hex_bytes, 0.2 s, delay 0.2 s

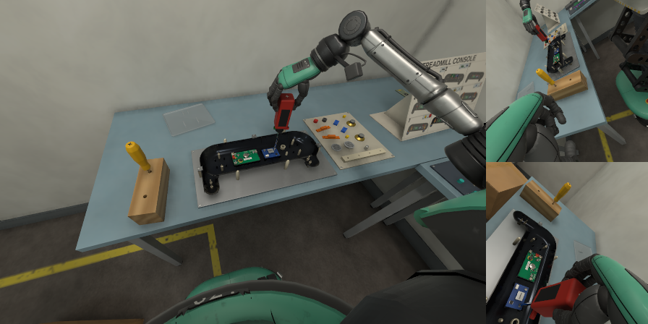R 134 306 455, 1 99 16, -100 1 -1, 36, tips 15 21 124, 21 71 125, 4 72 125, -12 70 122, -28 68 109. L -522 293 96, 0 100 -1, -87 0 -49, 16, tips 17 -25 107, 17 -68 108, 6 -43 74, -10 -41 66, -21 -39 59. Base. Head -15 47. Camera 515, 2 79 62, 100 -2 0

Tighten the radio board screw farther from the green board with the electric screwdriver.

80B806817800800800C86800800800800800800800800800800800800800800800800800800800800800D72800800800800800800800800800800800800800800800800800800800800
